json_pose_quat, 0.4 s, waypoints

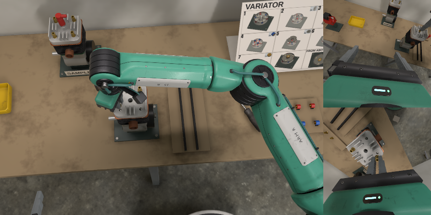R 664 9 282, -1 0 -100, -57 82 0, 9. L 546 352 362, 72 -29 -64, -38 -93 -1, 110. Base. Camera 305 87 1113, 31 -20 -93, -55 -83 -1
{"right": {"position": [0.664, 0.009, 0.282], "rotation": [0.003, 0.301, -0.954, -0.001], "gripper": 0.009}, "left": {"position": [0.546, 0.352, 0.362], "rotation": [0.079, 0.887, -0.175, 0.420], "gripper": 0.110}, "base": [0.000, 0.000, 0.000]}

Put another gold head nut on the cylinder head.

{"right": {"position": [0.663, 0.009, 0.275], "gripper": 0.000}, "left": {"position": [0.546, 0.352, 0.363]}}
